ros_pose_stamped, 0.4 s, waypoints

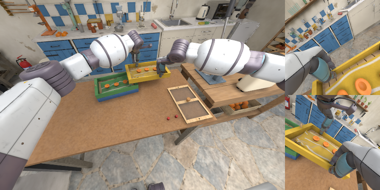R 742 -262 158, 1 0 -100, 100 4 1, 2, tips 21 45 153, 29 68 154, 6 68 155. L 924 -114 153, 0 0 -100, -100 -3 0, 2, tips 22 -45 153, 30 -67 155, 5 -68 155. Base. Head -12 50. Camera 207 -16 600, 63 -13 -77, -21 -98 0
right_pose: {position: {x: 0.7419, y: -0.2624, z: 0.1580}, orientation: {x: 0.694, y: 0.720, z: 0.002, w: 0.004}}
right_gripper: {position: 0.0023}
right_thumb: {thumb_x: 0.0214, thumb_y: 0.0454, thumb_z: 0.1532}
right_index: {index_x: 0.0290, index_y: 0.0677, index_z: 0.1543}
right_middle: {middle_x: 0.0064, middle_y: 0.0684, middle_z: 0.1548}
left_pose: {position: {x: 0.9237, y: -0.1140, z: 0.1533}, orientation: {x: 0.719, y: -0.695, z: 0.001, w: 0.001}}
left_gripper: {position: 0.0023}
left_thumb: {thumb_x: 0.0217, thumb_y: -0.0450, thumb_z: 0.1534}
left_index: {index_x: 0.0303, index_y: -0.0673, index_z: 0.1554}
left_middle: {middle_x: 0.0054, middle_y: -0.0679, middle_z: 0.1546}
base: {forward: 0.0000, left: 0.0000, turn_left: 0.000}
head: {pan: -0.209, tilt: 0.873}

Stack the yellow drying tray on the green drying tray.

right_pose: {position: {x: 0.7387, y: -0.1098, z: 0.1574}, orientation: {x: 0.672, y: 0.741, z: 0.002, w: 0.003}}
right_gripper: {position: 0.0000}
right_thumb: {thumb_x: 0.0244, thumb_y: 0.0693, thumb_z: 0.1440}
right_index: {index_x: 0.0288, index_y: 0.0542, index_z: 0.1488}
right_middle: {middle_x: 0.0067, middle_y: 0.0601, middle_z: 0.1508}
left_pose: {position: {x: 0.9111, y: 0.0482, z: 0.1540}, orientation: {x: 0.739, y: -0.674, z: -0.002, w: 0.002}}
left_gripper: {position: 0.0000}
left_thumb: {thumb_x: 0.0245, thumb_y: -0.0687, thumb_z: 0.1449}
left_index: {index_x: 0.0289, index_y: -0.0502, index_z: 0.1480}
left_middle: {middle_x: 0.0061, middle_y: -0.0615, middle_z: 0.1513}
base: {forward: 0.0000, left: 0.0002, turn_left: 0.000}
